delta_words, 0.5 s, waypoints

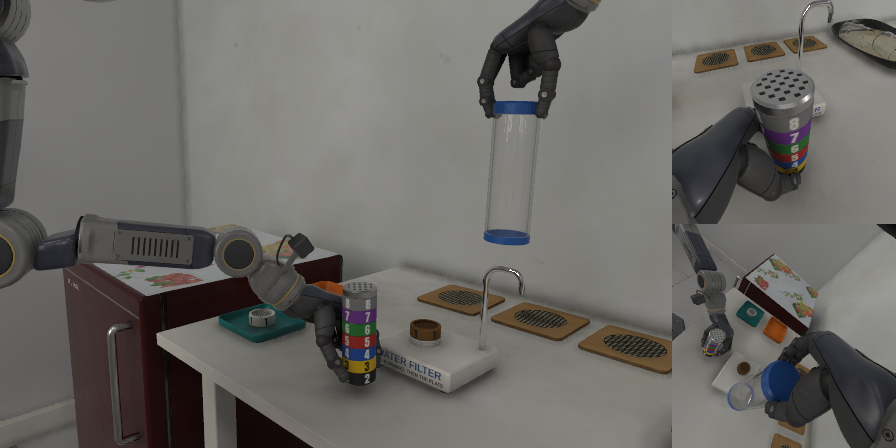R 233 -11 730, -1 100 0, -67 0 74, 52, tips 15 13 124, 24 79 125, 6 80 126, -10 43 56, -22 42 51. L 33 354 740, 37 84 -40, -73 0 -68, 40, tips 15 -19 124, 23 -74 125, 6 -74 125, -10 -42 56, -22 -42 51. Base. Camera 388, 0 19 98, 100 -1 0

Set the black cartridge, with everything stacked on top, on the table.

R up 1 close 15t503539489i498479496m500480495r500500500l500500500 L left 2 down 4 near 1 close 14t505465489i498518496m500517494r500499500l500500500 B500500500
